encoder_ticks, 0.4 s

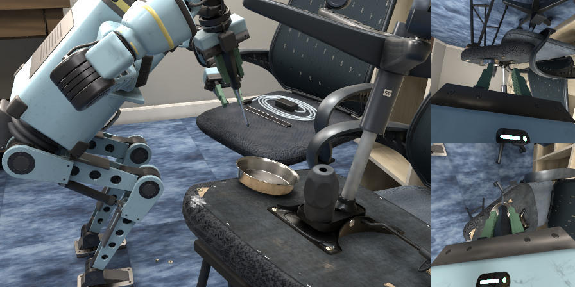R joints 116 119 -33 122 121 -98 98, 325 -489 883, 34 8 -94, 93 11 34, 26. L joints 120 6 -85 111 57 -41 25, 419 -227 707, 4 -87 -50, 100 5 0, 40. Torso joints 122. Camera -22 -1484 1227, 27 86 -44, 96 -29 1
3368,3399,1672,3431,3429,930,3162,26,3413,2116,1086,3309,2695,1576,2328,40,122

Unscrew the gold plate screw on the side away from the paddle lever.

3512,3546,1504,3373,3329,1005,3176,0,3412,2116,1086,3309,2694,1577,2328,40,122
